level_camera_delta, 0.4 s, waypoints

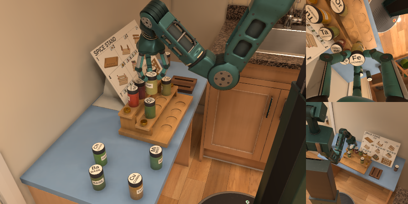R -18 452 814, 0 100 -1, 21 -1 -98, 36, tips 0 -26 152, 23 13 152, -23 14 152. Base. Camera 680, -2 57 82, 100 3 0

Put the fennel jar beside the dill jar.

R513558527501511500485t500509496i487493494m514492494 B500500500
